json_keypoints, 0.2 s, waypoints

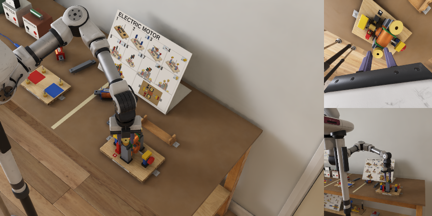R 472 -379 948, 0 0 -100, 70 -71 0, 35. Base. Camera -206 -1012 2277, 52 37 -77, 63 -78 5
{"arm": {"points": [471.5, -378.9, 1068.4, 452.6, -359.6, 948.4, 491.0, -398.4, 948.5]}, "base": [0.0, 0.0, 0.000]}

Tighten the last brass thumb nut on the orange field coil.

{"arm": {"points": [471.6, -378.9, 1068.7, 464.3, -372.6, 948.7, 479.6, -385.5, 948.7]}}
